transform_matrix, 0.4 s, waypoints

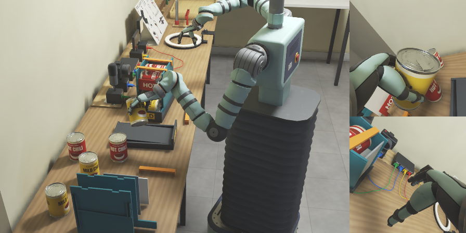R 528 -206 272, 0 0 -100, 100 0 0, 81, tips 13 -10 103, 18 89 104, 3 90 105. L 446 416 205, 34 24 -91, -38 -85 -36, 68, tips 13 1 105, 17 -80 105, 3 -80 105. Base. Camera -468 1732 1177, 41 -74 -53, -88 -48 -1
right matrix: 0.000 1.000 -0.002 0.528 1.000 0.000 0.001 -0.206 0.001 -0.002 -1.000 0.272; gripper: 0.081; thumb: 0.013 -0.010 0.103; index: 0.018 0.089 0.104; middle: 0.003 0.090 0.105
left matrix: 0.862 -0.376 0.340 0.446 -0.465 -0.853 0.237 0.416 0.201 -0.363 -0.910 0.205; gripper: 0.068; thumb: 0.013 0.001 0.105; index: 0.017 -0.080 0.105; middle: 0.003 -0.080 0.105
base: 0.000 0.000 0.000

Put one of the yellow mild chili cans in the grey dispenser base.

right matrix: 0.000 1.000 -0.003 0.528 1.000 0.000 0.000 -0.205 0.000 -0.003 -1.000 0.272
left matrix: 0.778 -0.608 0.156 0.426 -0.622 -0.712 0.327 0.362 -0.088 -0.352 -0.932 0.190; gripper: 0.053; thumb: 0.016 -0.050 0.094; index: 0.017 -0.045 0.101; middle: 0.003 -0.061 0.103
